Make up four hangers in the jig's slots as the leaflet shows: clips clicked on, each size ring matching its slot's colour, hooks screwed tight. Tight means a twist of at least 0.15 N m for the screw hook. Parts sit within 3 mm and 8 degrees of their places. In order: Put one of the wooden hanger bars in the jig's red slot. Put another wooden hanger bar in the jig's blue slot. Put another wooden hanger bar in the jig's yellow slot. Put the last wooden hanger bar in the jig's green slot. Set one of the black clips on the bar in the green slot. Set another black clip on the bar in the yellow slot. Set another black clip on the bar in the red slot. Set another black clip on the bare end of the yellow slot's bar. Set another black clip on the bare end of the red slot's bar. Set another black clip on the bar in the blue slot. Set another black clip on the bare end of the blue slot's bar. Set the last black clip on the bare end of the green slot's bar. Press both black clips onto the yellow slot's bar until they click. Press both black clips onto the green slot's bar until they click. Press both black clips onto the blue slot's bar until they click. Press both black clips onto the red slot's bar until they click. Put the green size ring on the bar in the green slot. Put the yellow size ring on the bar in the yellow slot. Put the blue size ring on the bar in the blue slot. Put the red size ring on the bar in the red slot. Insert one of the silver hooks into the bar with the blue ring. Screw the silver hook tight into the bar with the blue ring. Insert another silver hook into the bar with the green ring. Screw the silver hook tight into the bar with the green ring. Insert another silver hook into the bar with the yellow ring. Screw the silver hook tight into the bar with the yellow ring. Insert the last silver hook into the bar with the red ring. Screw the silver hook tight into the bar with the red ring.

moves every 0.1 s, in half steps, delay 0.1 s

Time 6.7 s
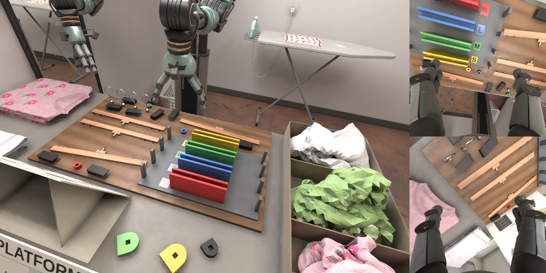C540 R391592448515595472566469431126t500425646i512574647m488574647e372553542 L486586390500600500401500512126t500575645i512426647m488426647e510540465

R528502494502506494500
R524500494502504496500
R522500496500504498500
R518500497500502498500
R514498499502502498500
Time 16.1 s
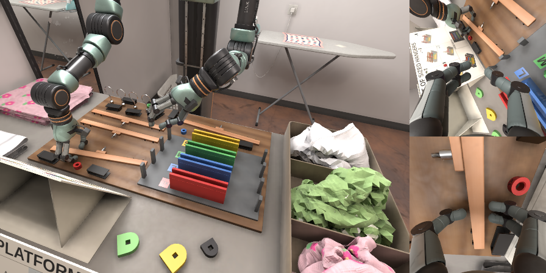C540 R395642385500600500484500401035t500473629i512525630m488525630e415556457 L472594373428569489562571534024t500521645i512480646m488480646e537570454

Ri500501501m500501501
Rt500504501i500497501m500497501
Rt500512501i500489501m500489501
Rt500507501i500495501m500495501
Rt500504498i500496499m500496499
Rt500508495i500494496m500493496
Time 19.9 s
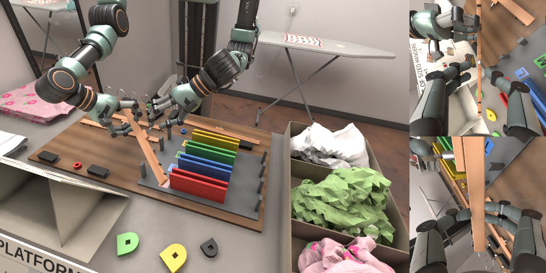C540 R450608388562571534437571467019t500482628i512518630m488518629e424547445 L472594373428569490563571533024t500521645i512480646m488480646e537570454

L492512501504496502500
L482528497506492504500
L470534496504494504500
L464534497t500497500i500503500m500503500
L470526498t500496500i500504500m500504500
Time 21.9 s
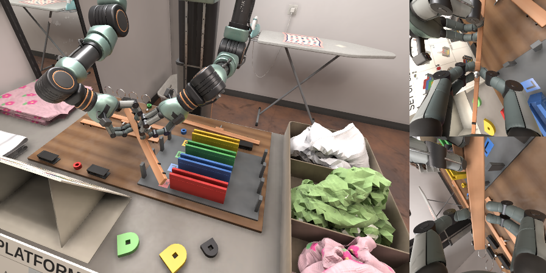C540 R450608388562571534438571466027t500478629i512522630m488522630e424547445 L463604372427568489560571538004t500510644i512489646m488489646e529569454

hold
hold
Rt500500501
R492488499
R481478493
R469476490498502502500m500500501 L506500498504498498500
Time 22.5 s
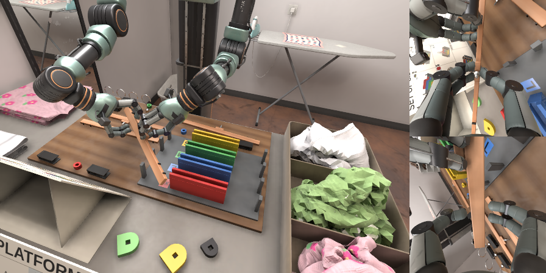C540 R449607387562571534438570466034t500474630i512525630m488525630e424547445 L463604372427568489560571538004t500510644i512489646m488489646e529569454

R459480491496504504500 L513502491509494493500
R447498494493506511500 L521502486513490489500
R436522501489510517500 L529504482517488487500
R423542512486514523500 L538504475521484482500
R415550519484514527500 L548502468524478478500
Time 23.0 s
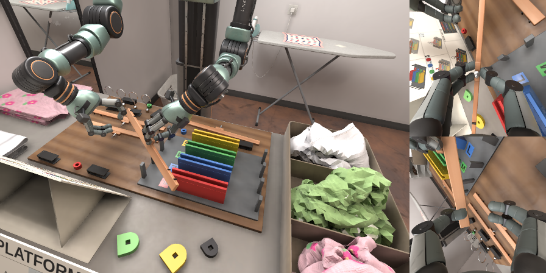C540 R432609386555581523427559466034t500474630i512525630m488525631e418550450 L470605367436576492562557553004t500510644i512489646m488489646e531568447

R412548525482514530500 L553498464526474476500
R410542529480514532500 L559494463526472476500
R405534538481512536500 L563490463526468476500
R405524542481510538500 L563488463524466476500
R405514546481508538500 L561486465520468476500
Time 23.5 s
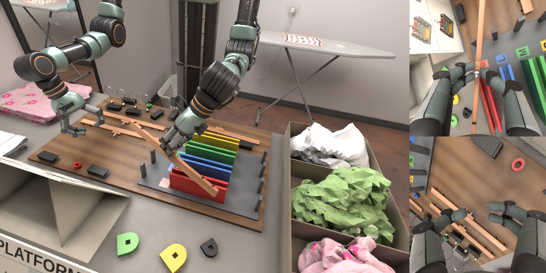C540 R409620392532595504410531468034t500474630i512525630m488525631e414560464 L485605357454589497554530578004t500510644i512489646m488489646e534564436

R406504550481506540500 L560488469518468476500
R406490556479504544500 L554494474514468479500
R414478557479502544500 L546500478511472483500
R424464558479500542500 L539510483509478487500
R436454553481496540500 L531520487507484489500
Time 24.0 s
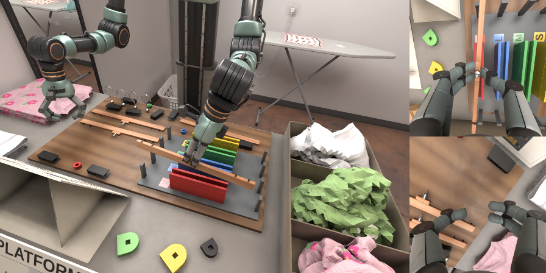C540 R383618406493598484405489470034t500474630i512525630m488525631e410568488 L500604349471596501533509594004t500510644i512489646m488489646e536559426

R455454542485496533500 L518526495504490494500
R469458533488496527500 L508528499
R482468522491496519500 L504522500500498498500
R489476515493496513500 L502514502
L500506502
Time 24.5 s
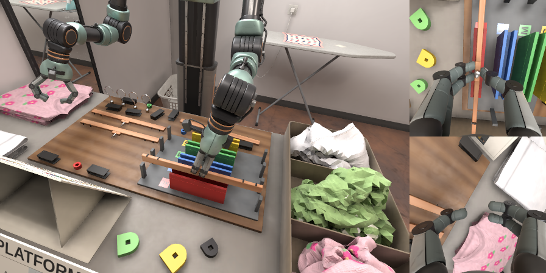C540 R372607414470591471413462470034t500474630i512525630m488525631e407569507 L503611348476597502527505596004t500510644i512489646m488489646e537558424

Lt500479489i500519491
hold
hold
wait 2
L500500502500500498500
L502504500500502496500
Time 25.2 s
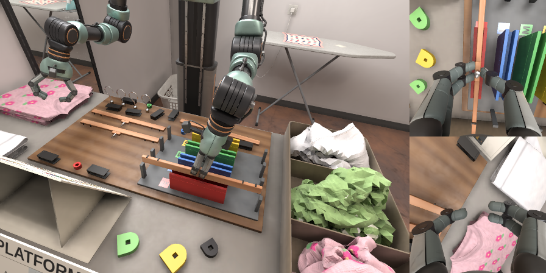C540 R372607415469590470414460470034t500474630i512525630m488525631e407569509 L503612348476597502527505596004t500510644i512489646m488489646e536558424

L502506500
L502508500
L502510502
L502508502
L500508502
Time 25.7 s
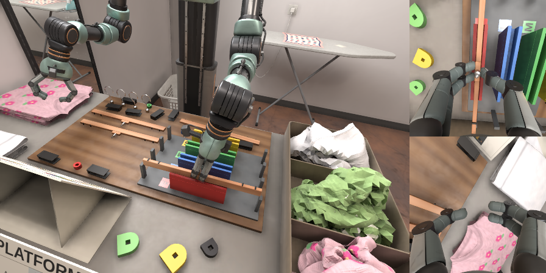C540 R372607415469590470413460470034t500474630i512525630m488525631e407569509 L504615348478597502528504596004t500510644i512489646m488489646e536557424

L496504502
L494502504
L496502504
L498504504500500504500
L500506502500500506500
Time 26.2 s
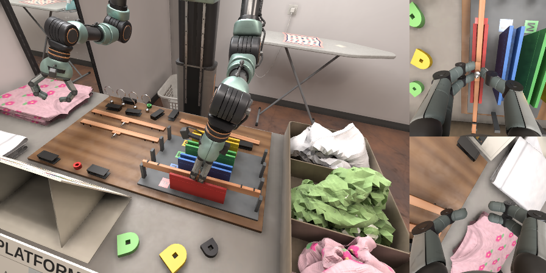C540 R372607415469590470414460470034t500474630i512525630m488525631e407569509 L503616348477597502528504596004t500510644i512489646m488489646e535558424

L500506502502500506500
hold
L498500502500500502500
hold
hold
R500498502
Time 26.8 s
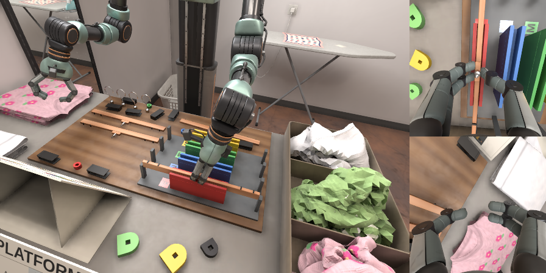C540 R372607415469590470414460470034t500474630i512525630m488525631e407569509 L503618347474596503528505596004t500510644i512489646m488490646e536557423

hold
L500500502
hold
L498502502
L498504502
hold
L500498502
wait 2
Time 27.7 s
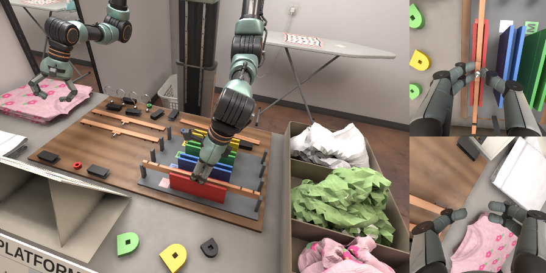C540 R372607415469590470414460470034t500474630i512525630m488525631e407569509 L503618348474596503528505596004t500510644i512490646m488490646e536557423

hold
hold
hold
R504504504502496500500t500499500i500501501m500501500 Lt500489496i500510496m500510496
R510512505506492500500 Lt500501500i500501500m500501500
R516522505510486499500i500501500 Lt500501500i500498500m500499500
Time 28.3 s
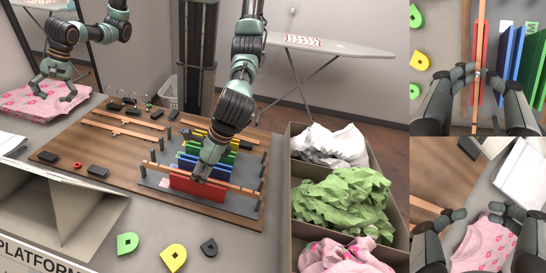C540 R372607415469590470414460468034t500474630i512525630m488525631e407569509 L503618347474596503528504596004t500511645i512489646m488490646e537557423

R521528506514482499500 L498498502t500502500i500497500m500497500
R529534510518476497500 L498492502t500503500i500496500m500496500
R537540511520470496500 L500482502t500499500i500501500m500501500
R545546512522466494500 L502470502t500506500i500494500m500494500
R551548512521462492500 L498458502500498502500t500506500
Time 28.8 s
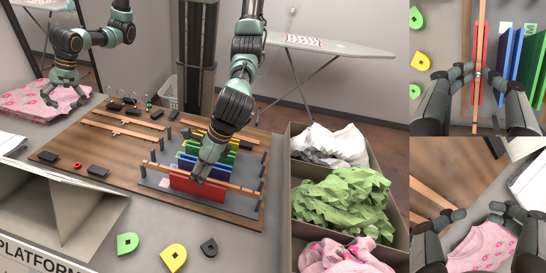C540 R379616417476595478422468447036t500473630i512526631m488526631e413570506 L503616348474596503528504596011t500514645i512486647m488486646e536557423

R557548513521460492500 L486450505506492502500m500494500
R559544513521460490500 L471448510512482503500t500503500i500497500
R557540511519460488500 L447458516522468504500
R553534510515462489500 L428474526532456503500
R547530510511468491500 L409488535538448501500
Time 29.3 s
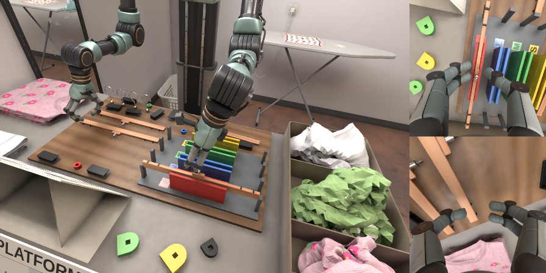C540 R395629420490599491446487417036t500473630i512526631m488526631e423571502 L496605349471595508514496599023t500521645i512480647m488480646e533556422

R543524511509472491500 L397496542544442498500
R535516509507478491500 L397498546546444496500
R529512508507482493500 L398496550546446492500
R520508504504486496500 L408496550541454489500
R514504503502492498500 L423498546535462489500
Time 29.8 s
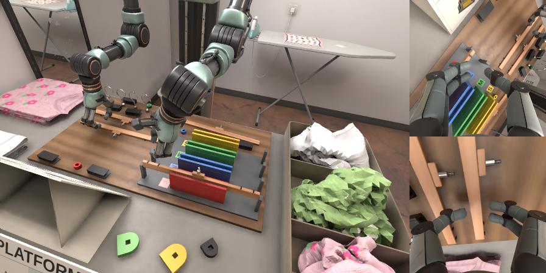C540 R406636422499600499469499405036t500473630i512526631m488526631e430571499 L467603362464588531461456580024t500521645i512480647m488480646e515549419

R508502503 L441510539527470490500
L464524527517482493500
R502498502500500500500 L483526515510490497500
L496522506
L502512502
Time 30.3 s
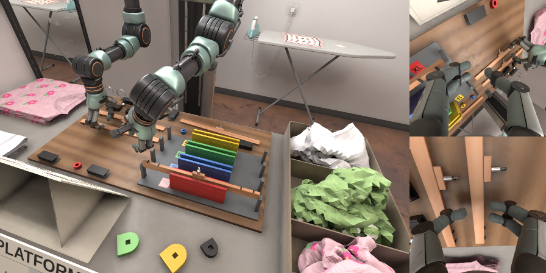C540 R407636423500600500471500404036t500473630i512526631m488526631e430571499 L455608370463584540443445561024t500521645i512480647m488480646e510545417

R500498502 L502502502
hold
hold
hold
R500488502e498490496 L502488502e500486496
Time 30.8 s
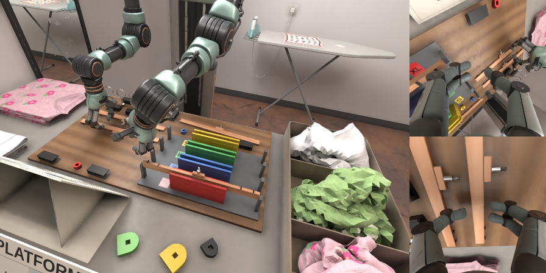C540 R407636423500600500471500404036t500473630i512526631m488526631e430571499 L455609370462584540443445561024t500521645i512480647m488480646e510545417

R502472502e498472496 L502470502e500470496
R502456502e498460496 L502456502e498456498
R502452502e498458496 L500452504e498454498
R500456502e498460496 L500454504e498456498
R500466502e498460496 L502464502e500456496
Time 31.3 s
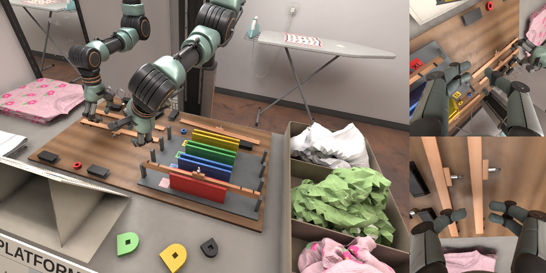C540 R407627423500600500471500404036t500473630i512526631m488526631e430564499 L455600370462584540443445561024t500521645i512480647m488480646e510538418

R500482502e498476496 L502482502e500472494
hold
hold
hold
R502498502
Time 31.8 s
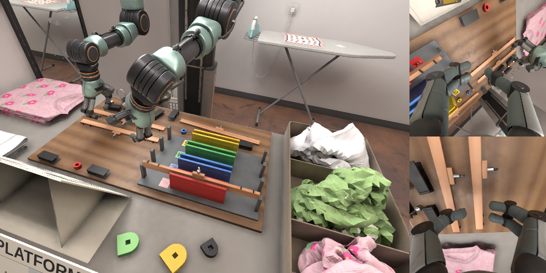C540 R407624423500600500471500404036t500473630i512526631m488526631e430559499 L455597369462584540443445561024t500521645i512480647m488480646e510533417

hold
R502508502
R502520500
R500536500
R500550502500500498500
R502552502
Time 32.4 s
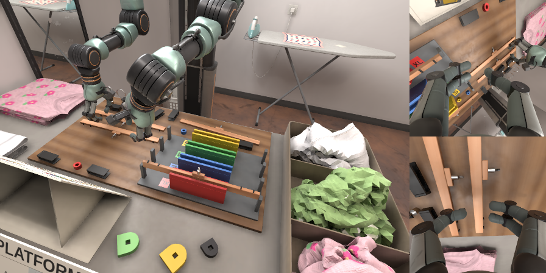C540 R407630423500600500471500404036t500473630i512526631m488526631e429559498 L455597369462584540443445561024t500521645i512480647m488480646e510533417

R502546502
R502538504
R500528504
R500520502
R500512500
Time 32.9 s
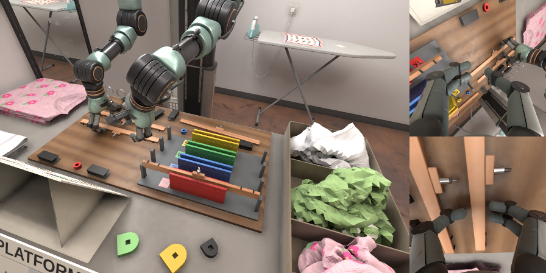C540 R408641423501600500471501404036t500473630i512526631m488526631e428558496 L455597369462584540443445561024t500521645i512480647m488480646e510533417

R500506500
hold
Rm500502501
Rt500507500i500494501m500494501
Rt500505500i500497500m500497500
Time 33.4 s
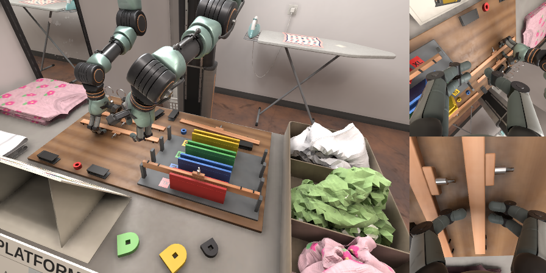C540 R407642422501600500471500404035t500473629i512525630m488525630e428558495 L455596370462584540443445561024t500521645i512480647m488480646e510532417

Rt500507497i500495498m500495498
Rt500511494i500491496m500491496
R502502506t500513494i500490496m500490496
hold
Rt500510496i500491497m500491497
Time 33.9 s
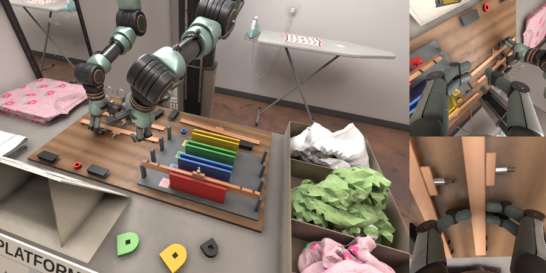C540 R407643422501600500471500404020t500482627i512519628m488519628e428558495 L455597369462584540443445561024t500521645i512480647m488480646e510533417

Rm500490497
Rt500510496i500490497m500489497
R502496502t500511495i500489497 L502496502500498500500
R502484502 L504494502502494504500
R502468502 L506490504507486507500
R500448500 L510484503509478511500
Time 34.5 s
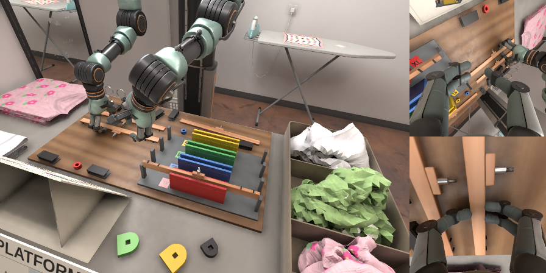C540 R408641423501600500471500404019t500482628i512518630m488518629e428558496 L455596369459582540442443558024t500521645i512480647m488480646e510533418

R504434498498498500500 L514478503511476515500
R509426489498492496500 L516476505511478515500
R514428475495484492500 L514478505511480513500
R521442458491472487500 L510484505509486509500
R530460445487462483500 L504490504504492506500
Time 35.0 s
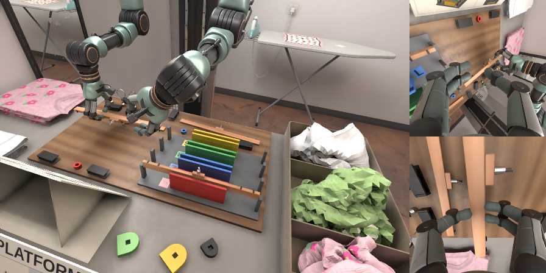C540 R410623418505600497480498402019t500482628i512518630m488518629e430558497 L458591370442573537439431540024t500521645i512480647m488480646e518540422

R537474433482454481500
R542482428478450480500 L502498502
R544488426474450480500t500511494i500491495m500491496 L502498502
R546488422472450480500
R544486424470452482500
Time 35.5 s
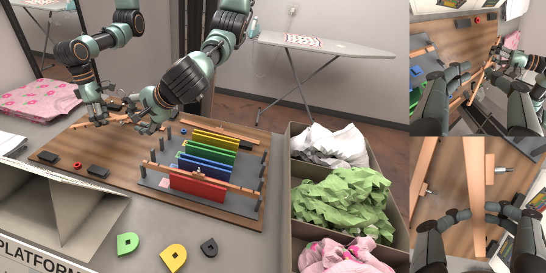C540 R423617396529594484527476407019t500482628i512518630m488518629e427556482 L458590370440571537440430537024t500521645i512480647m488480646e520542423

R544480422465454483500
R544474422461454483500
R542470424461456485500
R538468427461462487500
R535466435463468491500
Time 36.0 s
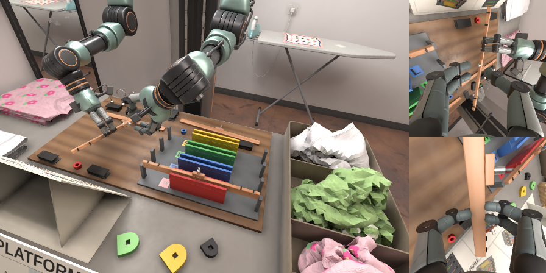C540 R434611376549582472553446435019t500482628i512518630m488518629e425552471 L458590370440571537440430538024t500521645i512480647m488480646e520542424

R528468446467474493500
R521472458473480494500
R512480475482488497500
R507486487488492499500
R504492496
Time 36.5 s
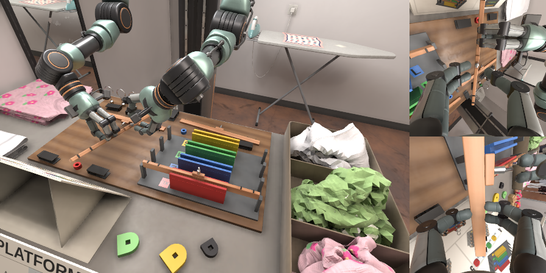C540 R440605364560572463560430461019t500482628i512518630m488518629e423548462 L458590370440571537440430538024t500521645i512480647m488480646e520542424

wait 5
R500498504
hold
R500498504
hold
hold
L493510509498502502500
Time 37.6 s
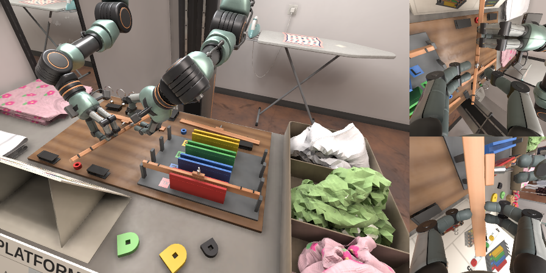C540 R440604364560571463560430463019t500482628i512518630m488518629e423547462 L458590370440571537440430538024t500521645i512480647m488480646e520542424

L483524517494506504500
L476532522
L470532523t500496500i500504500m500504500
L475528518t500495500i500505500m500505500
L485518513i500505500
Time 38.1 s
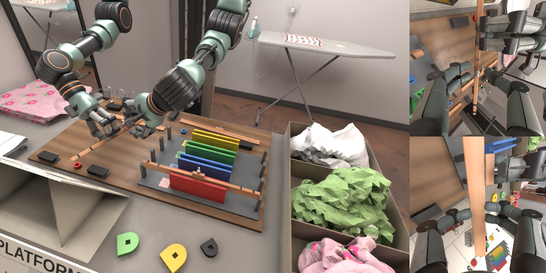C540 R440604364560571463560430463019t500482628i512518630m488518629e423547462 L452597374440571537442429541020t500519645i512482647m488482647e517542425

L493506507t500495500i500505500m500505500
L498500504t500495500i500505500m500505500
Lt500495500i500505500m500505500
Lt500495500i500505500m500505500
Lt500497499i500503499m500503499
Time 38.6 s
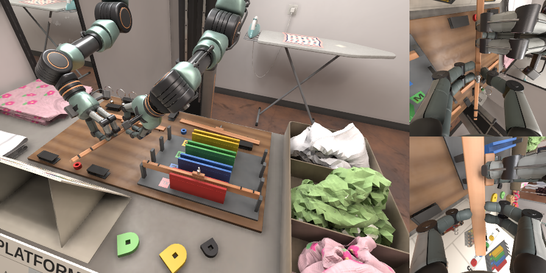C540 R440604364560571463560430463019t500482628i512518630m488518629e423547462 L451599375440571537442429541007t500512646i512488647m488488647e516542426

Lt500488494i500510496m500510496
Rt500508496i500493497m500493498 Lt500479489i500517492m500516492
Rt500503499i500497499m500497499 Lt500477487i500518491m500518491
Rt500499500i500501500m500501500 Lt500477487i500519491m500519491
Rt500498500i500502500m500502500
Rt500497500i500503500m500503500 Lt500478488
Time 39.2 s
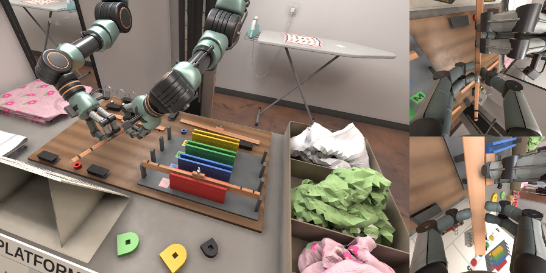C540 R440604364560571463560430463020t500481629i512519630m488519630e423547462 L451599375440571537442430541004t500510645i512489647m488489646e516542426

Rt500496500i500504499m500504499
Rt500494500i500505500m500505500
hold
Rt500497501m500502501
hold
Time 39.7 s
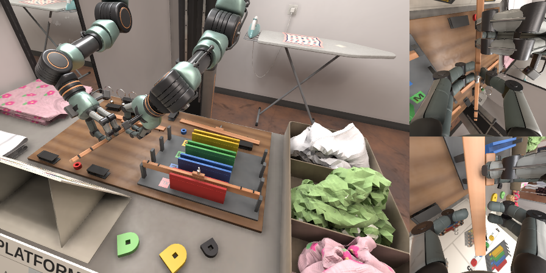C540 R440604364560571463560429463032t500475628i512524630m488524630e423547462 L451599375440571537442430541004t500510645i512489647m488489646e516542426

hold
R496492504
R491486509 L502496502
R485480513 L502484502498500500500
R481472514 L506472502496504498500
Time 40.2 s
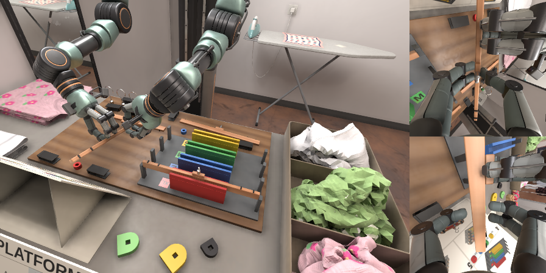C540 R438603365560571463560430463034t500474629i512525630m488525631e422548463 L451599375440571537442430541004t500510645i512489647m488489646e516542426

R485464513500500498500 L518470499488510499500
R491460509 L532476493478518498500
R500454502 L549488488467528495500
R510448495 L561498485461534493500
R515450493 L569504484459538491500
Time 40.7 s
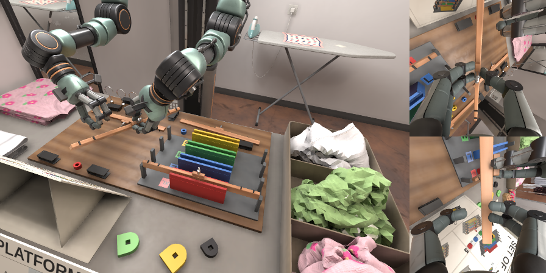C540 R436591366560570463560429463034t500474629i512525630m488525631e422549465 L461594372450581529450445567004t500510645i512489647m488489646e518545430

R515456493 L573504484459542489500
R516464495 L575502484459544487500
R514476497 L577498486461546485500
R508496499 L577494488464546481500
R506512500 L581492487466548479500
